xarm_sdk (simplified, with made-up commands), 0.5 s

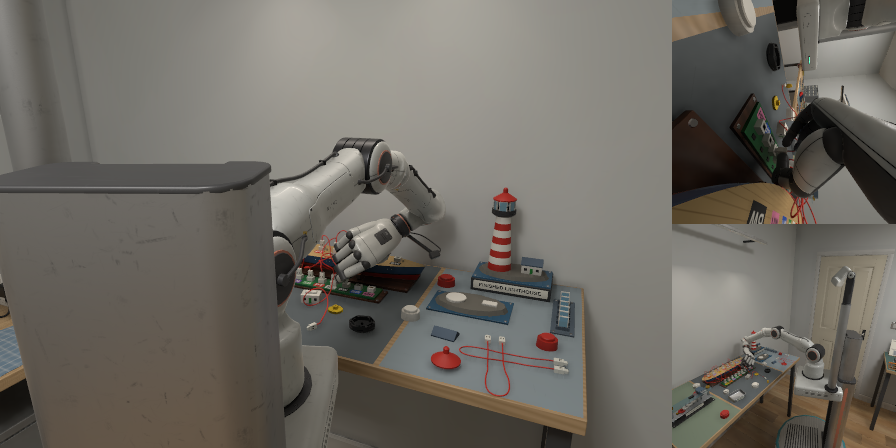R 654 -69 35, 23 69 -69, -91 41 11, 3, tips 24 49 155, 25 85 157, 9 62 105, -14 57 93, -31 56 84. Base. Camera -491 -192 534, 95 11 -29, 11 -99 -2
arm.set_servo_cartesian([653.6, -68.5, 35.4, 171.0, 45.9, -120.9])
arm.set_gripper_position(22)
arm.move_thumb(24.2, 48.6, 154.6)
arm.move_index(25.2, 85.2, 156.5)
arm.move_middle(9.2, 61.6, 104.8)
arm.move_ring(-14.1, 57.4, 93.5)
arm.move_little(-30.7, 55.9, 84.4)
base.move(0.0, 0.0, 0.0)

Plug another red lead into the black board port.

arm.set_servo_cartesian([655.7, -68.1, 35.3, 171.0, 45.9, -120.9])
arm.set_gripper_position(0)
arm.move_thumb(24.2, 53.6, 154.6)
arm.move_index(25.8, 79.0, 156.7)
arm.move_middle(9.1, 61.8, 105.2)
arm.move_ring(-14.2, 57.5, 92.8)
arm.move_little(-30.4, 56.0, 84.4)
base.move(0.1, 0.0, 0.0)
